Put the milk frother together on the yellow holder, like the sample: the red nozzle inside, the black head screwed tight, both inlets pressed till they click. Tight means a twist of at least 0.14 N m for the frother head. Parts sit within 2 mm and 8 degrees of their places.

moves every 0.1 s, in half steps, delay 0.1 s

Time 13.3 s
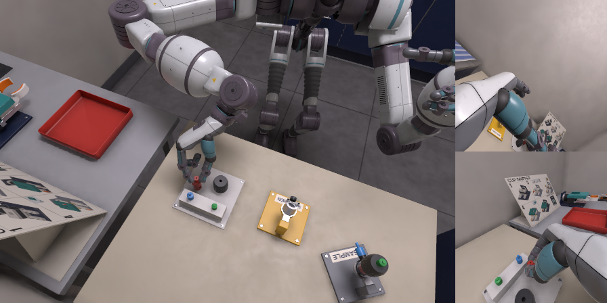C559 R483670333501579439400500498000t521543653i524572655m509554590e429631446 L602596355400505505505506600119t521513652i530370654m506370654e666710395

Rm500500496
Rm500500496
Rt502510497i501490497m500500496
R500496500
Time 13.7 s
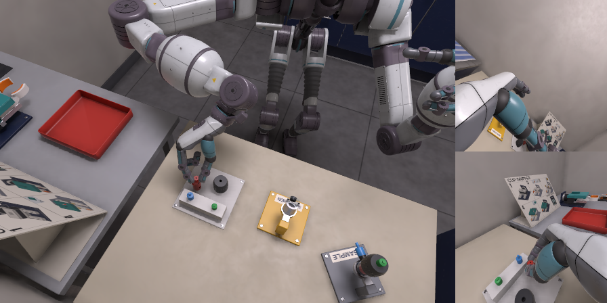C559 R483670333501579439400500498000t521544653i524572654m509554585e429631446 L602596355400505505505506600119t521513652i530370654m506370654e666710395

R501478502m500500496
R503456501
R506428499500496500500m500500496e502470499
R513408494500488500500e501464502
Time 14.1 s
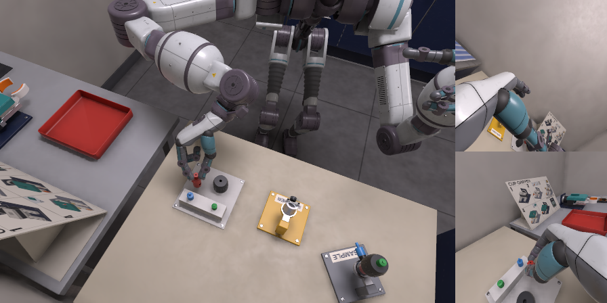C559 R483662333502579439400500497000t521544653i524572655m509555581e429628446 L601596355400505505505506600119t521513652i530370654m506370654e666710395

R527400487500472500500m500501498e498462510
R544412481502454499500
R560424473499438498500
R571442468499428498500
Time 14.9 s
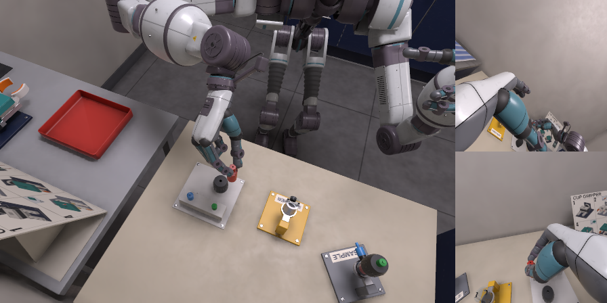C559 R510637322546580462436501423000t521544653i524572655m509556579e429622449 L602596356400505505505506600119t521513652i530370654m506370654e666710395

R582488459498420496500
R584494458497420495500
R586492457497420495500
R583496456498422496500e553518411
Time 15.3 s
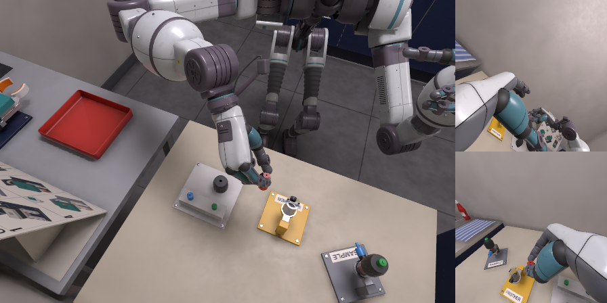C559 R528635315560579493487501401000t521544653i524572655m509556579e435624436 L601596356400506505505506600119t521513652i530370654m506370654e666710395

R580504459498428496500e565520400
R572514466498438496500e564528412
R549528477498458496500
R523532489499480498500
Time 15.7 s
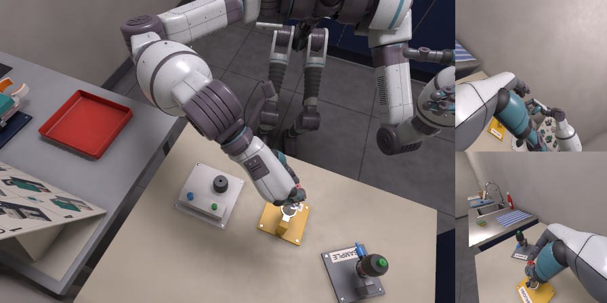C559 R542638309559579519531501405000t521544653i524572655m509556579e447628418 L602596355400505505505506600119t521513652i530370654m506370654e666710395

R505522497499494498500
R501506502
hold
hold
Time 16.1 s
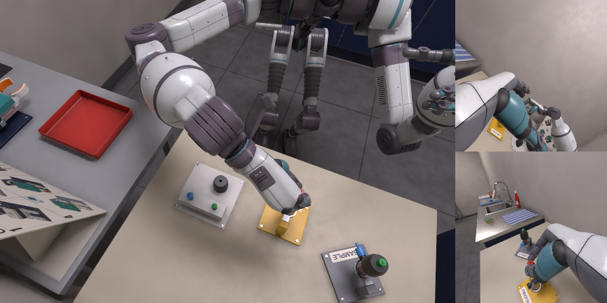C559 R543640309559578521533500406000t521544653i524572655m509556579e448630418 L601596356400506505505506600119t521513652i530370654m506370654e666710395

hold
hold
R498504501500504500500
R499508503503512501500
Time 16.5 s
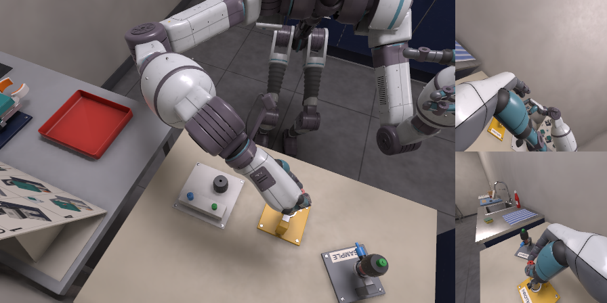C559 R543641309559578520532500405000t521544653i524572655m509556579e448631418 L602596355400505505505506600119t521513652i530370654m506370654e666710395

R497510504504516500500
R497510504503518501500
R499512503503514501500
R501512502
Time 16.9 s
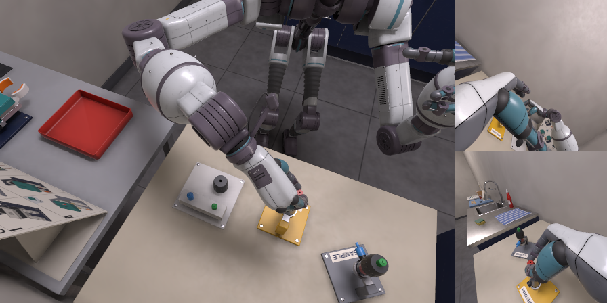C559 R543643310560578515521503402000t521544653i524572655m509556579e445630421 L602596356400505505505506600119t521513652i530370654m506370654e666710395

R500512500500502500500
R500512500
R500512500
R500512500
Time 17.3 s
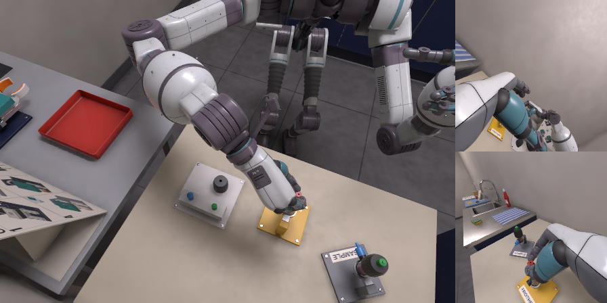C559 R543645310561578515520503402000t521544653i524572655m509556579e445631421 L602596355400505505505506600119t521513652i530370654m506370654e666710395

R500512500
R500510500e497498504
R500510500
R500510500
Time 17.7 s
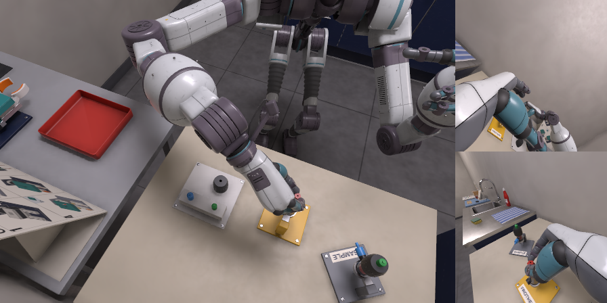C559 R543648310561578515520503402000t521544653i524572655m509556579e444631422 L602596355400505505505506600119t521513652i530370654m506370654e666710394

R500514500
R500514500
R500512500
R500512500
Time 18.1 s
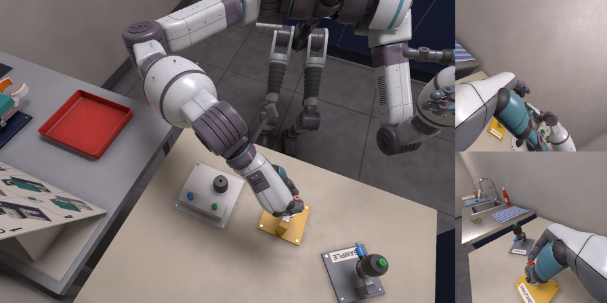C559 R543651310561578515520503402000t521544653i524572655m509556579e444632422 L602596355400505505505506600119t521513652i530370654m506370654e666710395

R500512500
R500512500
R500512500
R500512500
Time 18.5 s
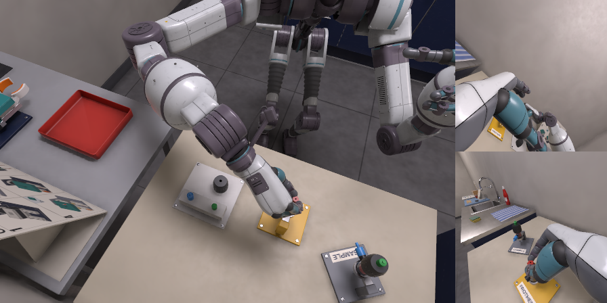C559 R543653310561578515520503402000t521544653i524572655m509556579e444634422 L602596355400505505505506600119t521513652i530370654m506370654e666710395

R500512500
R500512500
R500510500
hold
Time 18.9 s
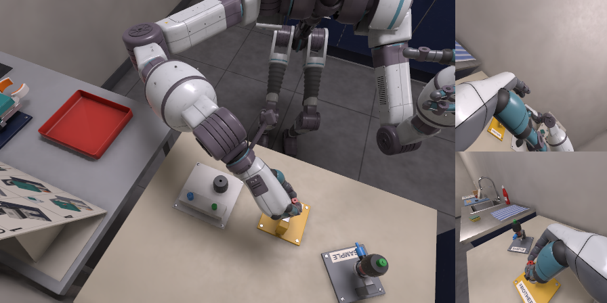C559 R543655310561578514520502402000t521543653i524572655m509556579e444635422 L602596356400505505505506600119t521513652i530370654m506370654e666710395

hold
R499500498
hold
hold
R500502500
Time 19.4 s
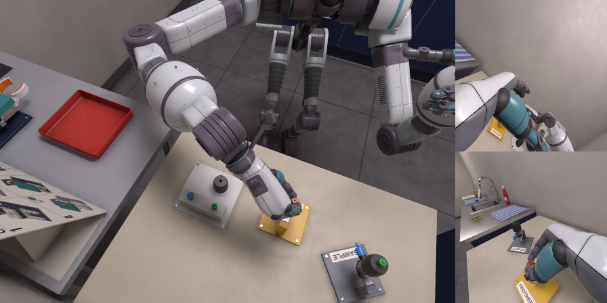C559 R543655310561578515520503402000t521543653i524572654m509556579e444635422 L602596355400505505505506600119t521513652i530370654m506370654e666710395

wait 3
R500504500
hold
R500506500
hold
hold
R500500500
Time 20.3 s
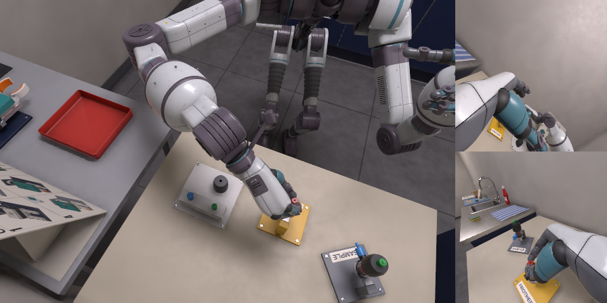C559 R543655310561578514520502402000t521543653i524572654m509556579e444635422 L602596356400505505505506600119t521513652i530370654m506370654e666710395

R500494500
hold
hold
R500498500
